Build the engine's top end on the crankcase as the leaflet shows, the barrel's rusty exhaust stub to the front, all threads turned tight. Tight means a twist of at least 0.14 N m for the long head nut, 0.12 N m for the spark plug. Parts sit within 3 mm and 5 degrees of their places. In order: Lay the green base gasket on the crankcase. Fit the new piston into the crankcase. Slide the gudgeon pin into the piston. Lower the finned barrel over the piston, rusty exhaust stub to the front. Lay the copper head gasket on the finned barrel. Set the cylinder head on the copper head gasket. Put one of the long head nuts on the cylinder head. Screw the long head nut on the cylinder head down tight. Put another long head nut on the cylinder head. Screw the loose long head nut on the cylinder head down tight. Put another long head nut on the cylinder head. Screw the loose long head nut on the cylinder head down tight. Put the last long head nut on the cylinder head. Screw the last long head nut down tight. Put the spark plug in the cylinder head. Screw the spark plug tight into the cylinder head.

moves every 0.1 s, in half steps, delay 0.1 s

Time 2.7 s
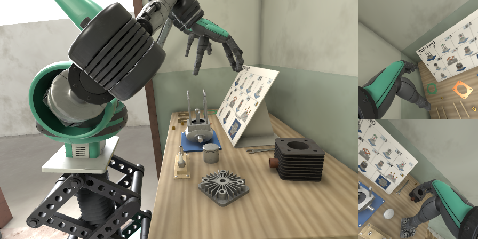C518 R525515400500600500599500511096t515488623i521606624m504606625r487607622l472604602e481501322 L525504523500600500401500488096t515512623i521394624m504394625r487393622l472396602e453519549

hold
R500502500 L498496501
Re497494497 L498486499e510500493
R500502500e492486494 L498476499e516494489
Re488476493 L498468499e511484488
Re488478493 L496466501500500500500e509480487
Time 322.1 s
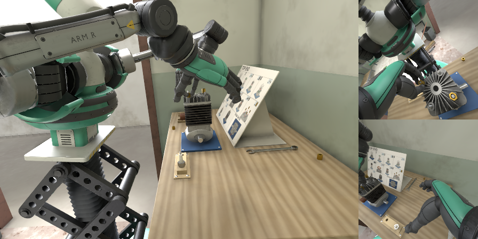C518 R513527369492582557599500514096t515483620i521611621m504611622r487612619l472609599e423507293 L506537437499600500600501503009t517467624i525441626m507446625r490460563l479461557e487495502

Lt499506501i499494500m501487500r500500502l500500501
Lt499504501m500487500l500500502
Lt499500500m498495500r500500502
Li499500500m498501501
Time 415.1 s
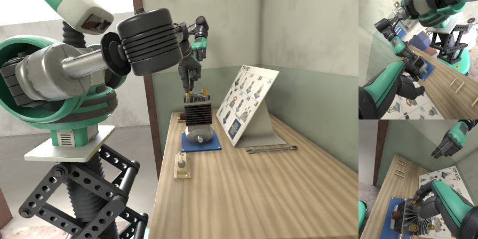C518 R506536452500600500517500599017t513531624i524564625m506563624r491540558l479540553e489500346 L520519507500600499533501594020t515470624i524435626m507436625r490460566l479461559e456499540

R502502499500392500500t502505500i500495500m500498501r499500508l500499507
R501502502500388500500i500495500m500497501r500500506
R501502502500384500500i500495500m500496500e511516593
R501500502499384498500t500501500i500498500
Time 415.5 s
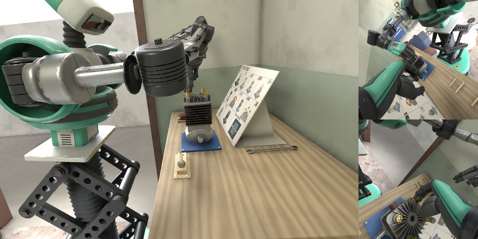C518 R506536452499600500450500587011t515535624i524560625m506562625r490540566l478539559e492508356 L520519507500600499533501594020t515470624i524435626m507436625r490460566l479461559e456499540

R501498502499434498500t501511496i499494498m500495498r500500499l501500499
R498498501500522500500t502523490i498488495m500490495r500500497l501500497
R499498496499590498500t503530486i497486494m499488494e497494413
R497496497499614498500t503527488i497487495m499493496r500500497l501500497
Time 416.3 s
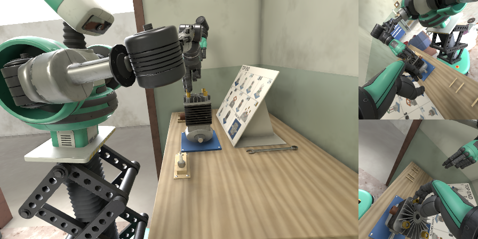C518 R506536451500600499509501600002t514538623i524559625m506553622r490540561l479539555e490503348 L520519507499600499533501594020t515470624i524435626m507436625r490460566l479461559e456499540

R495494506502604499500t504515495i498491497m500501501l500501498e486424508
R494492508500608500500t504513495i498492497m500502501r500501498l500501498
R494492508499610498500t503511496i498493497m501503501
R496494507499612498500t503510497r500501499l500501499e494442583
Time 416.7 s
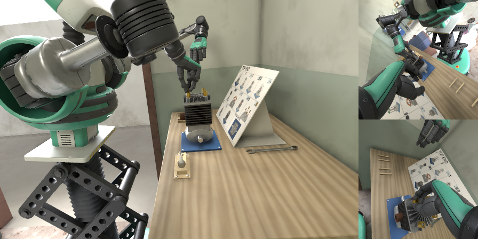C518 R506536451499600500576501565004t515538623i524559625m505555623r490540558l479540552e487489348 L520519507500600499533501594020t515470624i524435626m507436625r490460566l479461559e456499540

R498494507499606498500t502507498i499495499m500499500
R498492507499570498500t501502500i500498500
Rt500500499i500501500m500499499l500499501
Rt500499500i500502500m500499499r500499501
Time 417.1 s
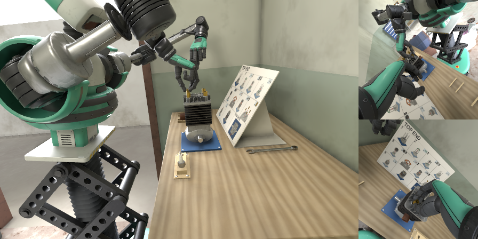C518 R505535452500600501599500511006t514537624i524558625m505558625r491541557l478541552e486480363 L520519507500600499533501594020t515470624i524435626m507436625r490460566l479461559e456499540

Rt500499500i500503500m500500499
Rt501498500i500503500m500501499
Rt501497500i500503500m500502499
Rm500502499
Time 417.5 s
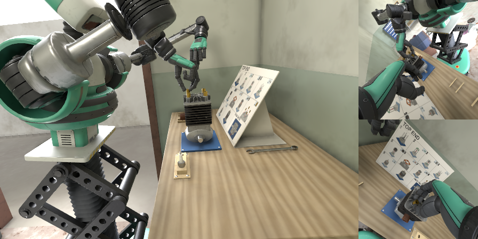C518 R505535452500600500599500511012t515534624i524562625m505560624r491540558l478540553e486480364 L520519507500600499533501594020t515470624i524435626m507436625r490460566l479461559e456499540

hold
hold
R500500500500502500500
hold
Rm500499500
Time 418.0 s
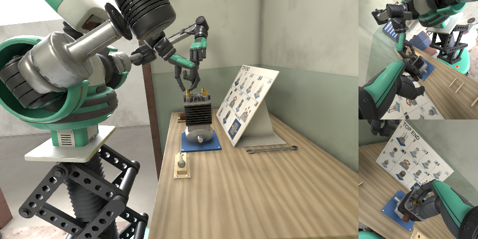C518 R505535452500600500600500510015t515533624i524563625m505561623r491540558l478540553e486480364 L520519507500600499533501594020t515470624i524435626m507436625r490460566l479461559e456499540

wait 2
R499500498500452500500e501510456
R501500498500406500500
R503502495500388500500m500499500
R503502495500390500500e505558427
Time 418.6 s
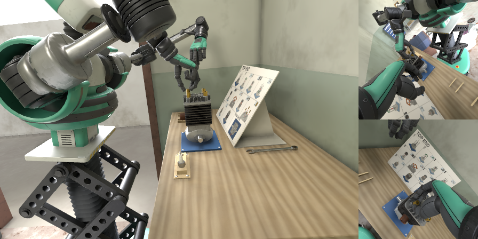C518 R505535452500600500591500541015t515533624i524563625m505561623r491540558l478540553e486483356 L520519508500600499533501594020t515470624i524435626m507436625r490460566l479461559e456499540

R503502497502392499500t500498500m500501501r500500503l500500502
R502500501502396499500t500497500i500501500m501503501r500500504
R502502501502398499500m501503501r500499503l501499505
R504500501502398499500r500500502
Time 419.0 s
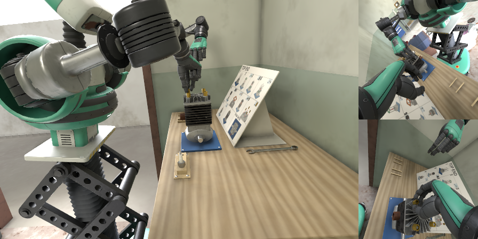C518 R506536452500600499536501593016t515531624i524564625m506562624r491540561l478540554e488495346 L520519507500600499533501594020t515470624i524435626m507436625r490460566l479461559e456499540

R504500499500394500500t500504501i500496500m500497501r499501504l501500504
R502502499500388500500t500504501l500500502e517538572
R501502502500384500500t500504500i500495500m500496500
R499500504502384499500t500503499i500499500m500499500r500500501
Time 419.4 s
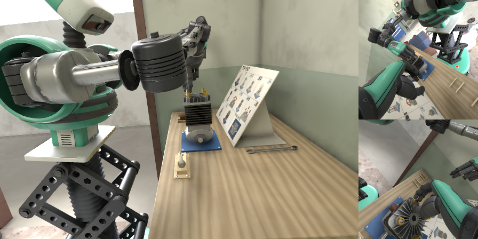C518 R507536452500600500452500588012t515533625i524561625m506560625r490540565l479539559e492507360 L520519507500600499533501594020t515470624i524435626m507436625r490460566l479461559e456499540

R499498502502426499500t501513496i499494498m500494498r500500499l500500499
R500500500499514498500t503522492i498489496m499490496r500500497l501500497e500494485
R499500496498584499500t503529487i497486494m499487493
R496498495500612500500t503524489i498488495m500493496r500500497l501501497e491480398
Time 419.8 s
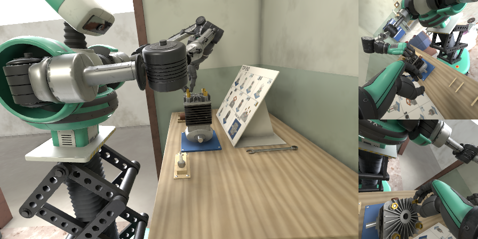C518 R507536452500600500426500567005t515537624i524559625m506554623r490540564l479539558e493508366 L520519508500600499533501594020t515470624i524435626m507436625r490460566l479461559e456499540

R496496499502614499500t505515495i498489497m500501501r500500497
R494494502499610498500t508513495i498488496m500500501l500500498
R495494504502606499500i498490497r500500497l500500498e480436454
R495494504502604499500t508511496i498492497m500501500l500500498
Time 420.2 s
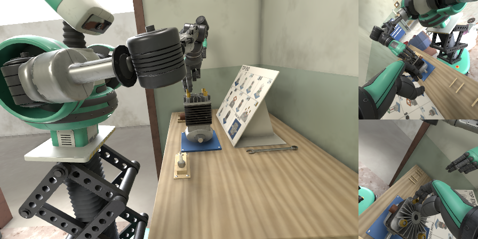C518 R507536451500600499497501600000t511540622i524559625m506550621r490540561l479540555e490502348 L520519507499600499533501594020t515470624i524435626m507436625r490460566l479461559e456499540

R493494504502602499500t509506499i498495499m500504502r500501497l500501498
R493494506499604498500t508504499i498497499m500505502l500501498
R493494506499608498500t507502500i499497499m501505502e489430555
R494494508499612498500t505501500i499498499m501505502r500502500l500501500e489432581
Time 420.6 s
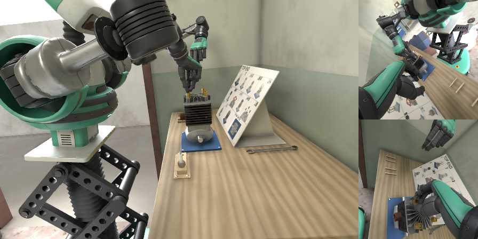C518 R506536451499600500566501575002t513538623i524559626m505551622r490541558l478541552e487488348 L520519507499600499533501594020t515470624i524435626m507436625r490460566l479461559e456499540

R494494508501608498500t503501500m500503501r500501501l500500501e488444591
R498494507501540498500t500502499i500499499m499500500
R499498504499452498500t497501499i500500501m500497499r500499500l500499500
R501500502499400498500t497500500i500502501m500498499r500499499l500500499
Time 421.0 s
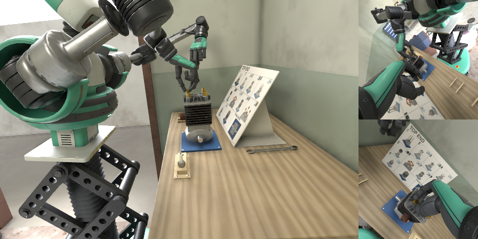C518 R506535452499600500597501523006t516536624i523559625m505556624r490542558l478541553e485478360 L520519507500600499533501594020t515470624i524435626m507436625r490460566l479461559e456499540

R500500500501388498500t499499500i500503500m500499499e507556427
R500502500501392498500t499499500m500500499
R501500502499396498500t500496500i500505500m500504500l501500500
R502500501499398498500t501495500i500503500m501508501r500500503l501498503
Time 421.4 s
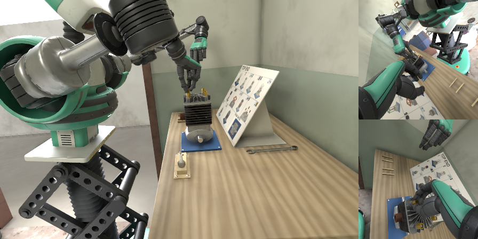C518 R506536452500600500548500588009t513534624i524562625m505555623r490541557l478541552e488492346 L520519507500600499533501594020t515470624i524435626m507436625r490460566l479461559e456499540

R502502501500398500500m501509502r500499504l501498506e521586521
R504504499500394500500t501505500i500494500m501505502r500499508l500499507
R504504499500388500500t501505500i500495500m501503501l500500505
R502500501502386499500t501505500i500494500
